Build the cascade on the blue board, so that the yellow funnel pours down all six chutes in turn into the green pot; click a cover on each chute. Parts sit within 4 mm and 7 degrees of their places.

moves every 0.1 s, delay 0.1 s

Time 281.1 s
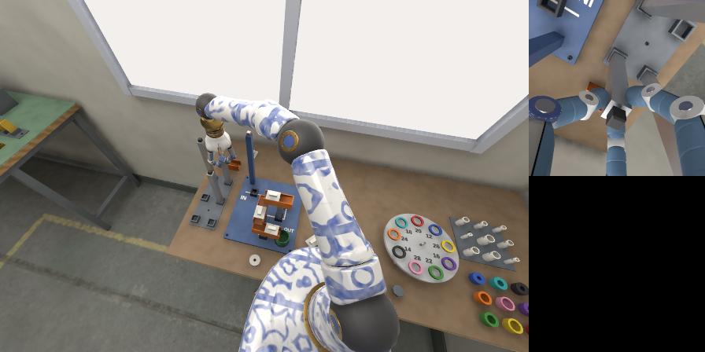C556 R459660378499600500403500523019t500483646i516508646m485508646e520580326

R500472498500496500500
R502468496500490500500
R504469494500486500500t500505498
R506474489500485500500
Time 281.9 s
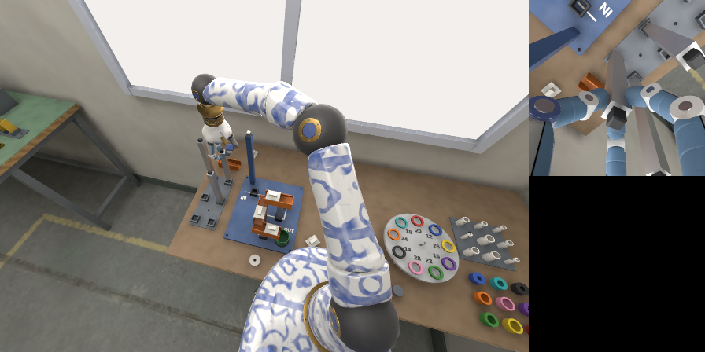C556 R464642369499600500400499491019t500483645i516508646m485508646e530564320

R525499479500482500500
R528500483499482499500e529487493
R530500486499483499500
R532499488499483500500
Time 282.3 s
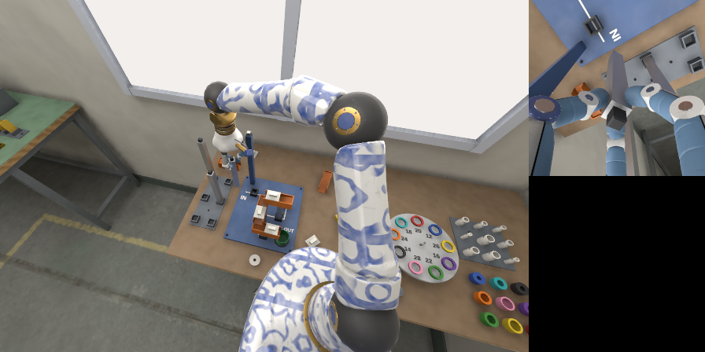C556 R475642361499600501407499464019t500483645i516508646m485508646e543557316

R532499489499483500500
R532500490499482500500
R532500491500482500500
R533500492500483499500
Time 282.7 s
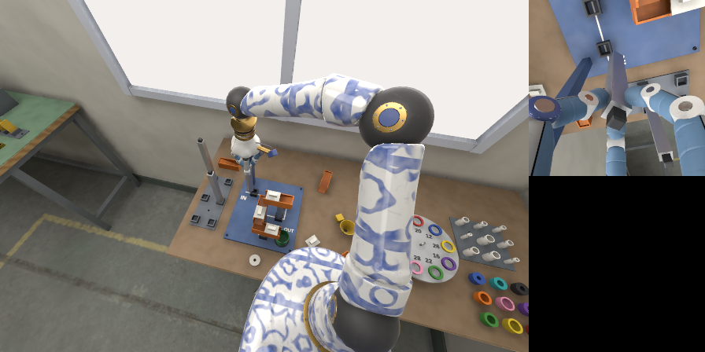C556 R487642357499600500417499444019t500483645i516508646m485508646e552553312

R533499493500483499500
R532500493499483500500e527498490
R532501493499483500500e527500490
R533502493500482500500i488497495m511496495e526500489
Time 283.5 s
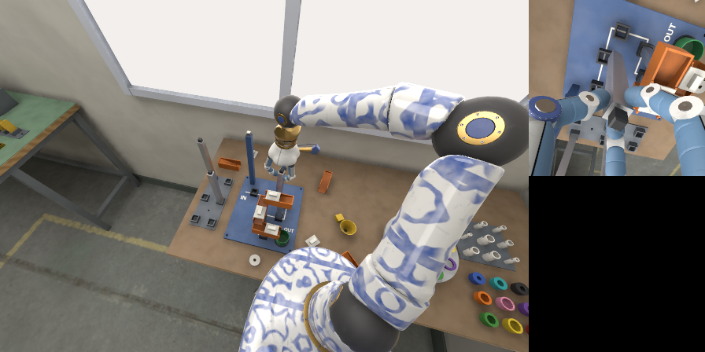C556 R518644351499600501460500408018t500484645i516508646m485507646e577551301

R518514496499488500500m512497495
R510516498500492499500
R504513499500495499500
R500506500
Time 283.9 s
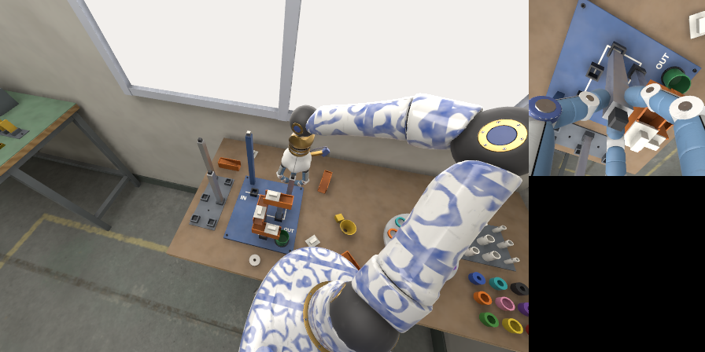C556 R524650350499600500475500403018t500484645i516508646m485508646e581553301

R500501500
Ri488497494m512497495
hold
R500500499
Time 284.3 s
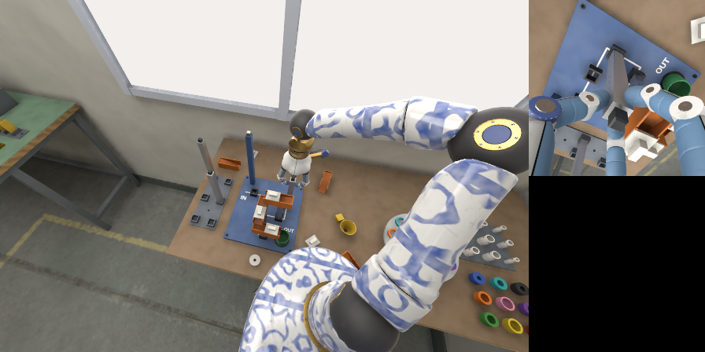C556 R524651350499600500477500403018t500484645i516508646m485508646e581553301

R499503499
R499504499
R499504499
R500504499i487497495
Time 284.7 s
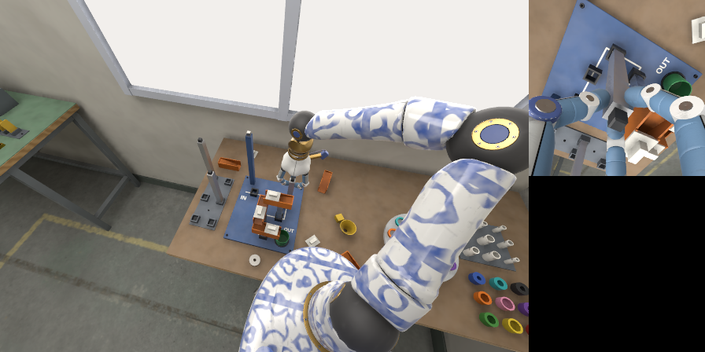C556 R524652349499600500476500403018t500484645i516508646m485508646e580554302

R500504499t500503499
R500505501m513497495
R499507502498500500500
R499509503
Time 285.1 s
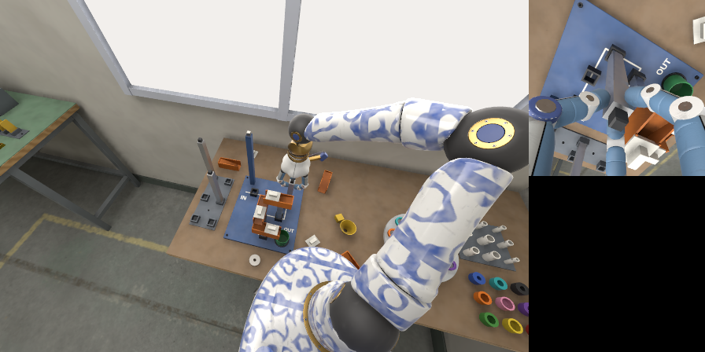C556 R524655349499600500476500403018t500484645i516508646m484508646e580555304

R500509503498500500500
R500507502
R500505501
R500503500i487497494m513498494
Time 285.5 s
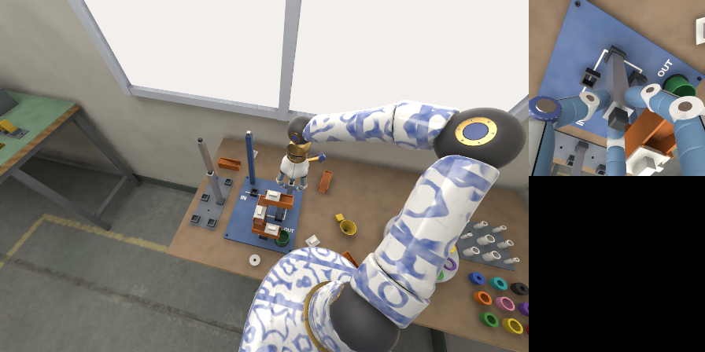C556 R523659350499600497476497403018t500484645i516508646m485508646e580558307

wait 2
Rt500502499i491498496m509498496
R500500499t500501500i497499499m503499499
Rt500499500i501500500m500500501
R500497500t500498500i501501500m499501500
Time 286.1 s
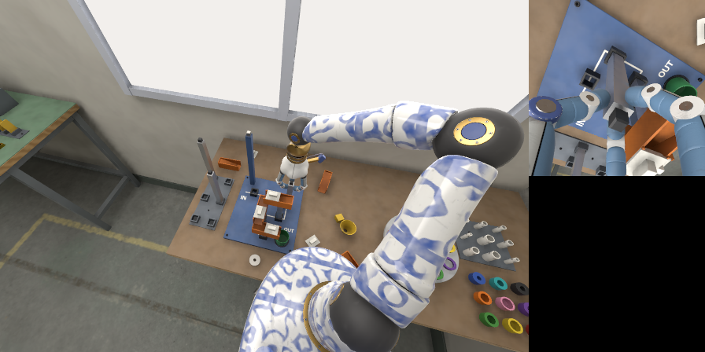C556 R524659350499600497476497403019t500484645i517508646m484508646e580558307

R500488500t500498500i501501500m499501500
R500479500t500497500i501501500m498501499
R501474500500501500500t500494500i504503500m495503500e502492490
R502473502500502500500t500488501i509506500m491506500e502492489
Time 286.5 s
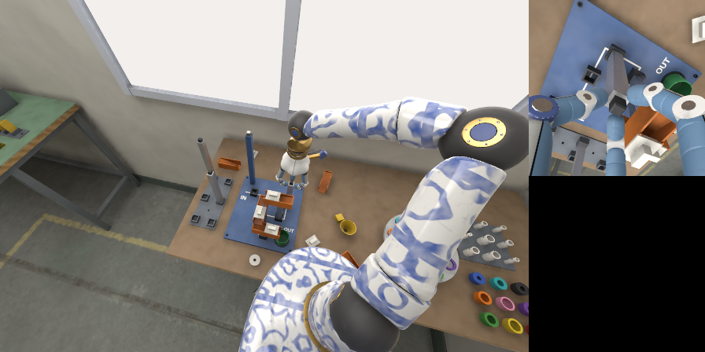C556 R524653350499600497476497403024t500481645i518509646m482509646e580556304

R508478505500504500500t500484501i513509500m487509500e502494490
R515486508500506499500t500482501i516510500m485510500e504497493
R524494514500508499500t500487500m488507500
R531501519500510500500i507504500m493504500
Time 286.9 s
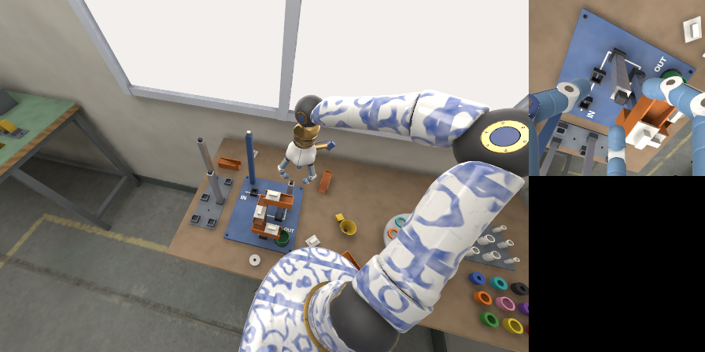C556 R530644354500600498468498405064t500460647i535520646m466520646e582553300

R537508523500512500500t500497500
R541515525501513499500
R540523524501514499500
R538528522501514499500
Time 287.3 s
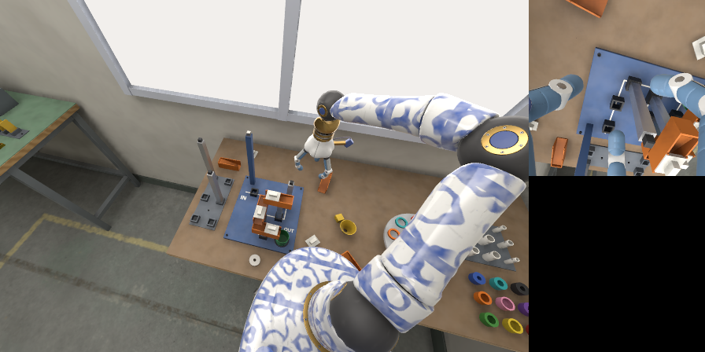C556 R546651365499600498450498413069t500457646i537521646m463521646e588558302

R535533521501514499500
R532537520501514499500
R529539518502513499500
R528539516502513499500
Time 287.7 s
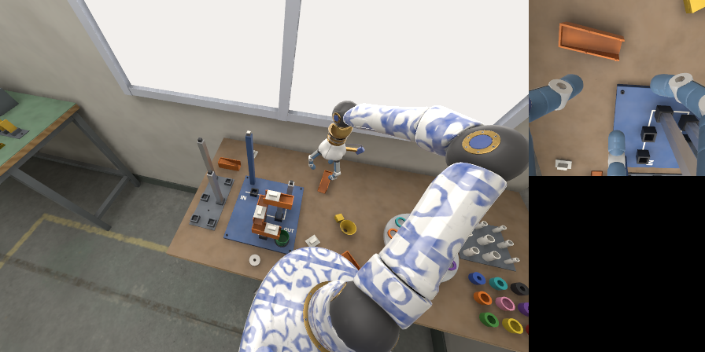C556 R559664373499600498435498424069t500457647i537521646m463521646e591566306

R522536513501512499500e507525512
R516533510501510499500
R510528506501508499500
R505522503501506500500
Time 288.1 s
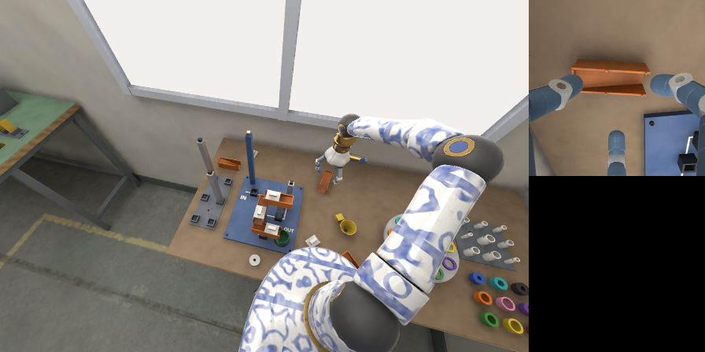C556 R568680378500600499422499437069t500457647i537521646m463521646e594578312

R501512501501504500500
hold
R500499500
hold
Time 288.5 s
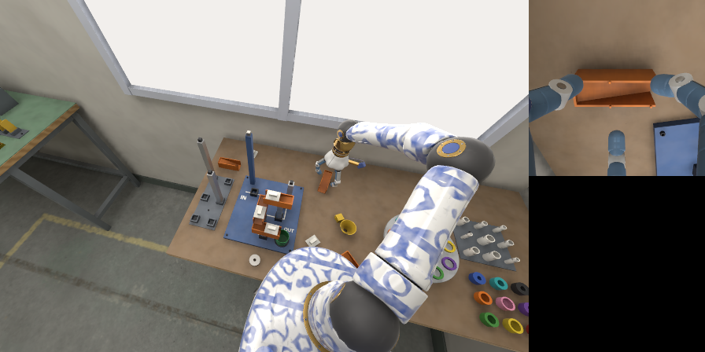C556 R569684379500600500420500440069t500457647i537521646m463521646e594579313

R500501500
R500507499
R500513499500500501500
R501518500
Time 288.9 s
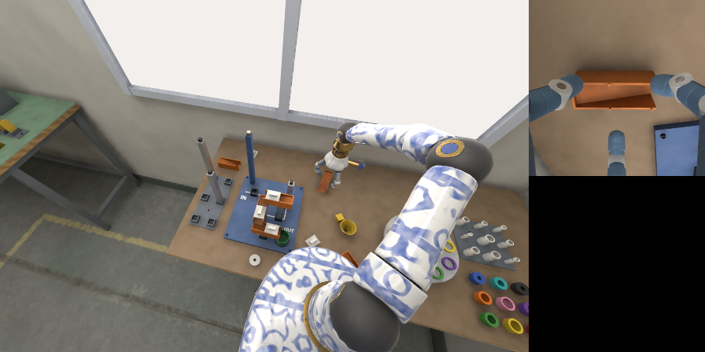C556 R569686379500600500420500440069t500457647i537521646m463521646e594580314

R501520500
R500518500
R500514500
R499507500
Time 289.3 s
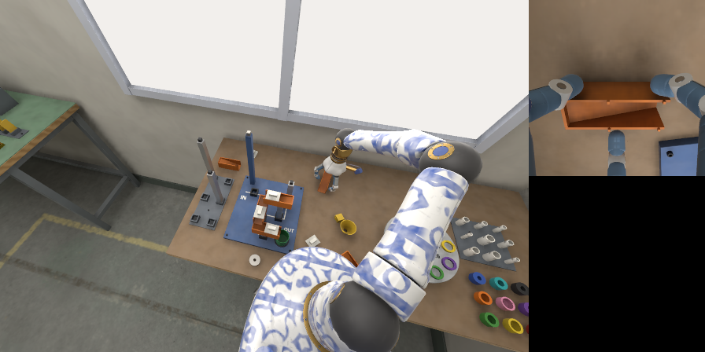C556 R569694379499600500420499440069t500457647i537521646m463521646e594585316

hold
hold
hold
Rt500505500i495497500m505498500
Rt500511500i491495500m510495500
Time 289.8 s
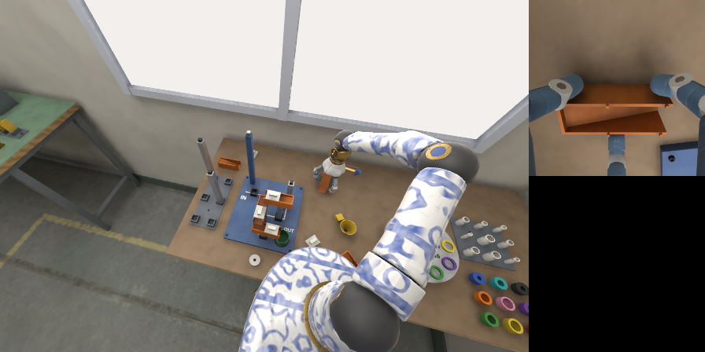C556 R569695379499600500420499440068t500458647i536521646m464521646e594585316

Rt500512500i490494500m510494500
Rt500502500i499499500m501499500
Rt500504499i495497499m505497499
Rt500506498i491495497m509494497
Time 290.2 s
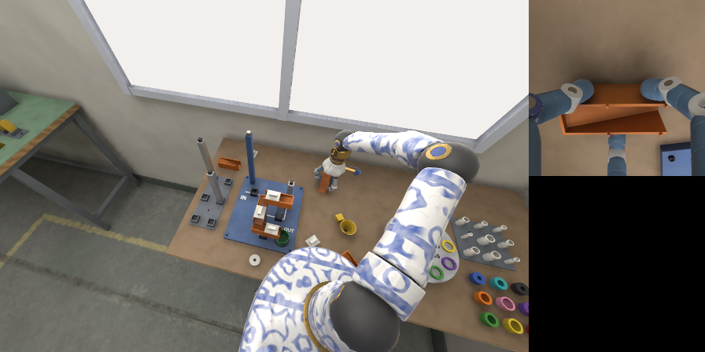C556 R569695379499600500420499440051t500467646i529516646m471517646e594585316

R500494500t500508498i489494497m511494497
R500482499t500507498i491496498m511494497
R497469497500499500500i493499498m512493496
R492459495500498500500i494501499e501476487
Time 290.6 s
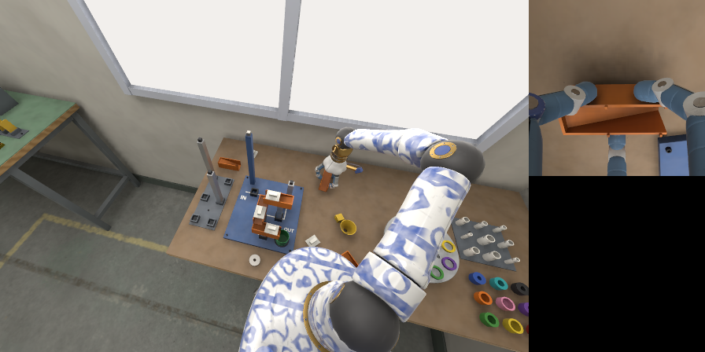C556 R568687378499600500420499440044t500471645i525512645m472516646e593581314

R487454492500497500500m510493497
R483453488500497500500
R479454484499497501500i493501499
R475455483499497501500m511493496
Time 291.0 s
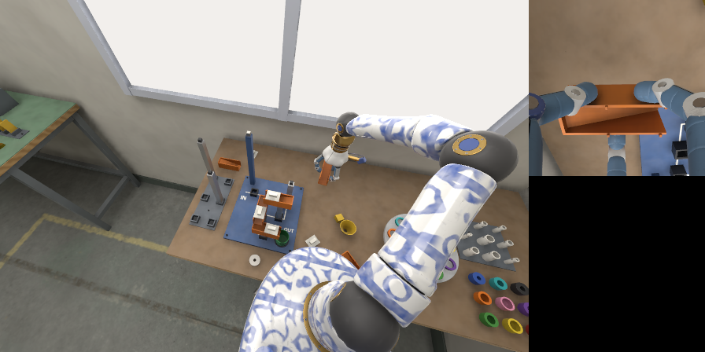C556 R563670374499600501423500437044t500471645i524512645m471516647e593571309

R473457482499497500500
R471459480499497500500
R469462479500497501500e489476482
R468465478500497501500i493502498e489479483
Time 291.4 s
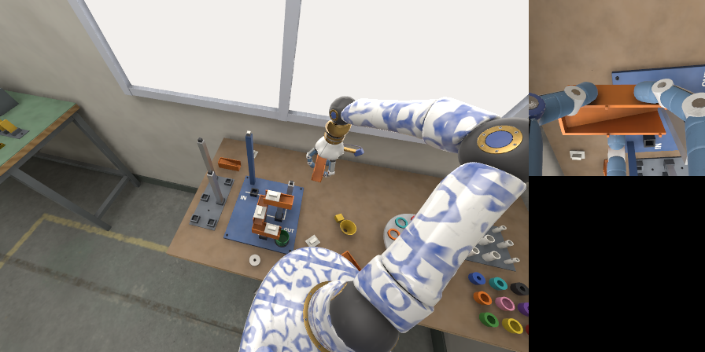C556 R551652366500600500426500433044t500471645i524513646m471516647e587557301

R466469476499497500500
R463473475499497500500
R465480476499497501500t500505499i494497498m512494497
R469488478499498501500
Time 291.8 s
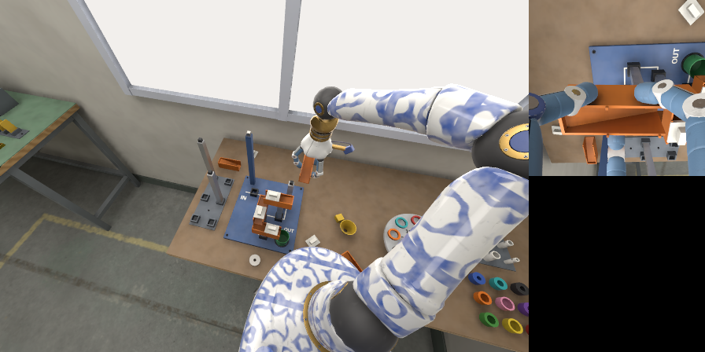C556 R534639354500600500429500429043t500472645i524513645m471516647e579546292

R475497483499498501500
R480504487
R487511491
R494515496i493500498m511493496
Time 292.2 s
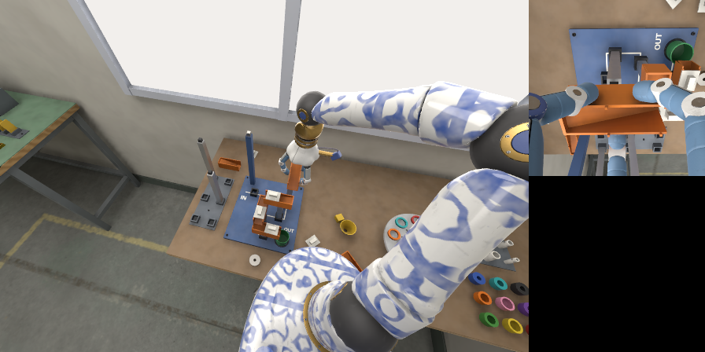C556 R526640347500600500431500428042t500472646i524511645m472517647e576544292

R498514498500499500500
hold
R500501500
Ri493501498m510492496
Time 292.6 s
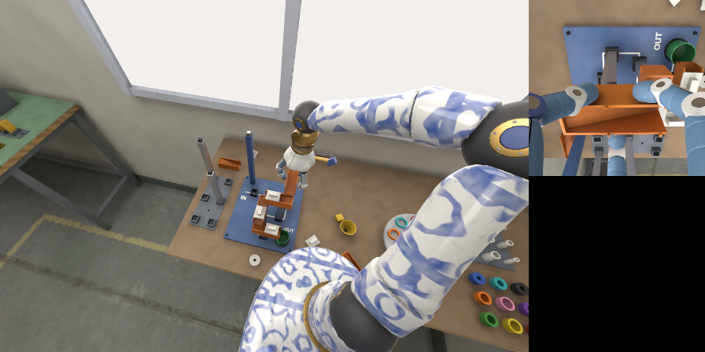C556 R525644347500600500431500427042t500472646i524511645m472517647e575545293

hold
R500500499500501501500
R500502498502503502500
R500503498
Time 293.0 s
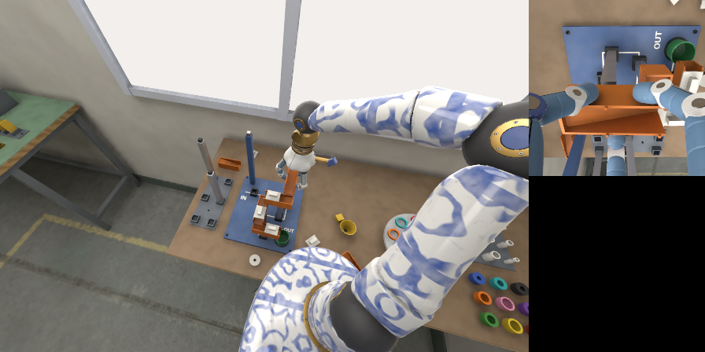C556 R525644347498600501430499429042t500472646i523512645m471516647e576545292

R500503498
R500504500
R500504500
R500504500i494502498
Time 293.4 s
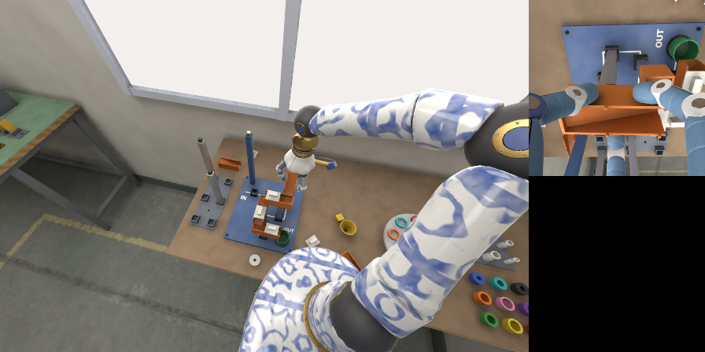C556 R525646346498600501429499429042t500472646i523512645m471516647e576545293

R500506500
R500507500i495498498m512494496
R500506500
R500504500
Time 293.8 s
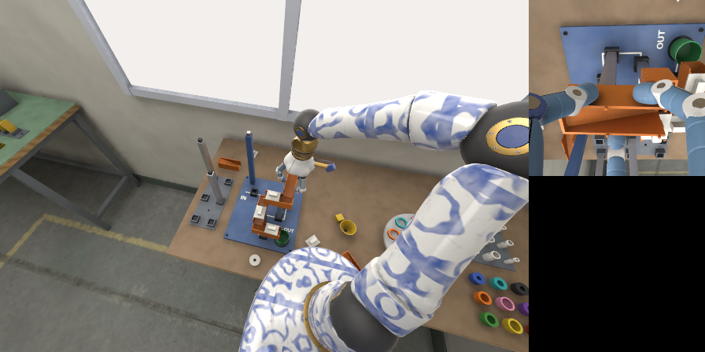C556 R525649346498600501429500429042t500472646i524511645m471517647e576546294

R500502500
Ri494500499
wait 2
Rt500502499i497500499m505496498
Rt500499500i500500499m501500500
Ri501501500m499500500
Rt500498500i502501500m499501500
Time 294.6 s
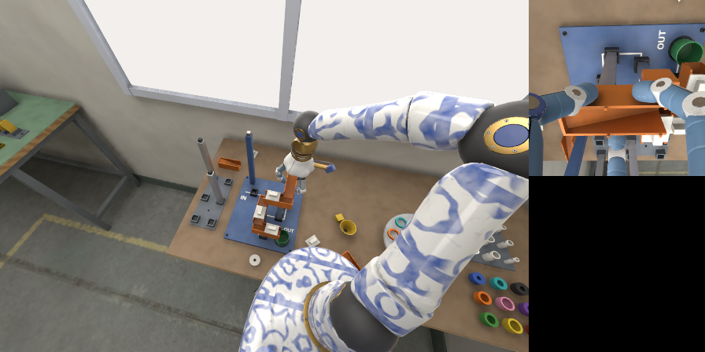C556 R525649346498600502429500429044t500472646i524511645m470517647e576546295

Rt500498500i502502500m498501500
Rt500497500i503502500m498501500
Rt500490501i508506501m493504500
Ri508507502m495503500
Rt500493501m497501500
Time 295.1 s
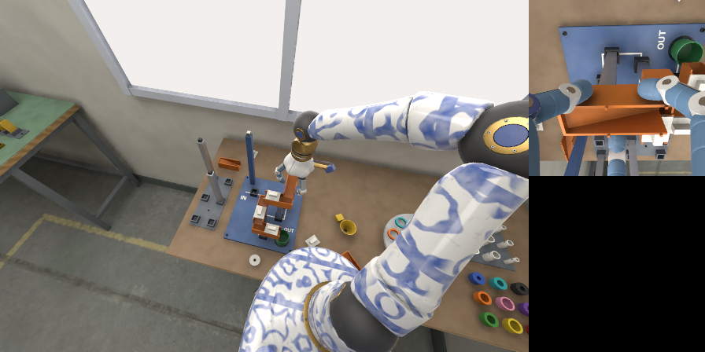C556 R525649346498600502429500429057t500464646i530515645m466520647e576546295

Rt500497500i504504501
hold
hold
R500494499
R500484499
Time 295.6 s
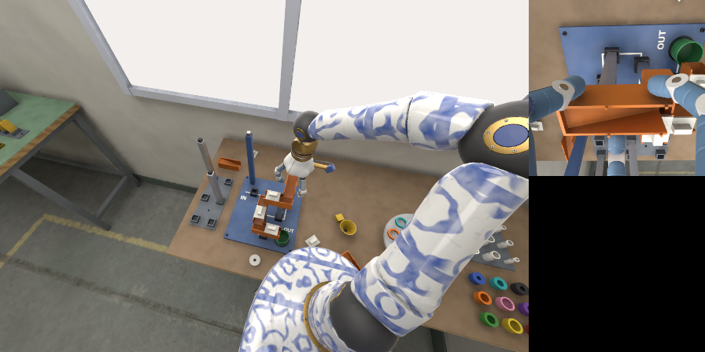C556 R525649346498600501429499429066t500459646i535520647m464520647e576546294

R502478499500502500500
R505479498500503500500
R510485494500505500500e504494484
R517492489500507500500
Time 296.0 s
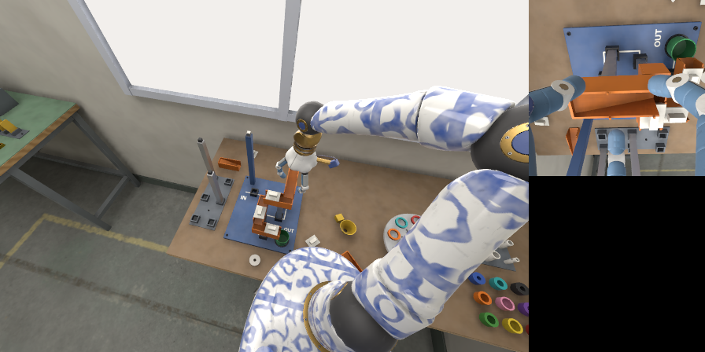C556 R526642346498600502428500431066t500459646i535520647m464520647e575543289

R527499484499509500500
R535503480499512500500
R539507477499514500500
R542510475499515500500
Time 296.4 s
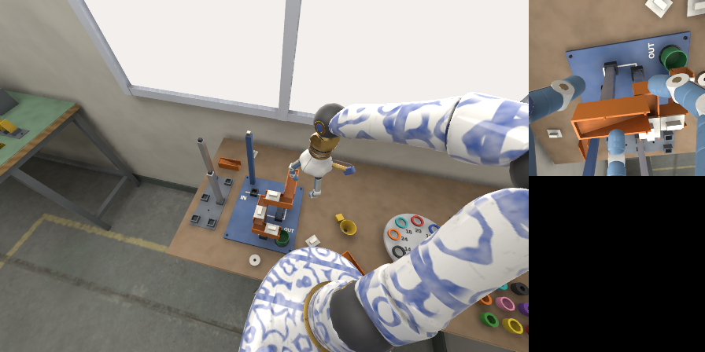C556 R537640340498600502419500442066t500459646i535520647m464520647e578539278

R544512475499516500500
R544512474499516500500
R543512474499516500500
R543513475499515499500
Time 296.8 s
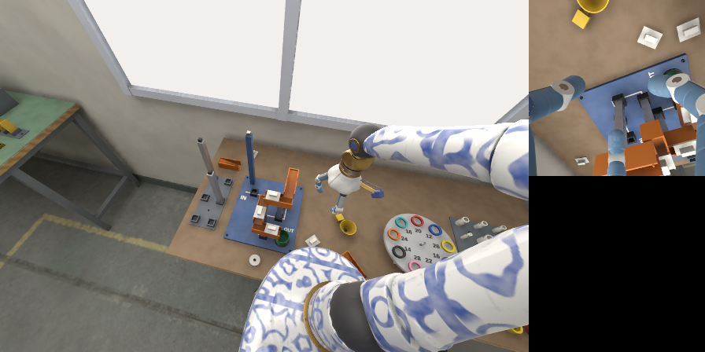C556 R558646328498600502406498465066t500459646i535520647m464520647e581537262

R543513475499515499500
R544512474499516499500
R543512474499516499500
R543513474499515499500
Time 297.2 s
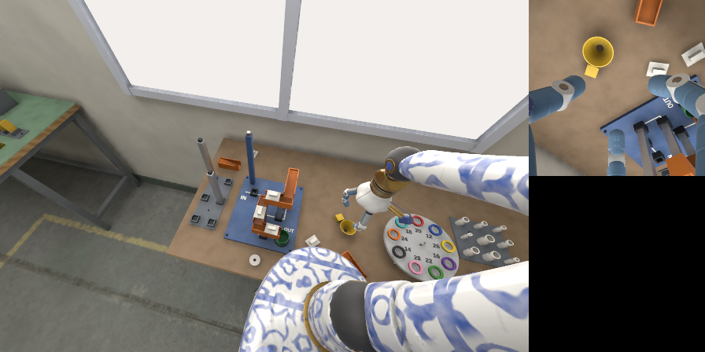C556 R577652317498600501401498489066t500459646i535520647m464520647e582537253

R543513475500515499500
R544512474500516499500
R544512475499516499500
R543513475499516499500e513509488
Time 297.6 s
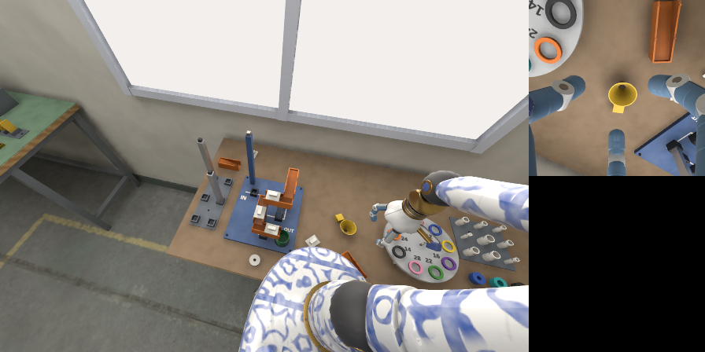C556 R596657306498600501401498512066t500459646i535520647m464520647e586539246

R543513475499515499500e514510488
R544512474499515499500e514510489
R544512474499516498500e515511490
R544513474499516498500e515513490
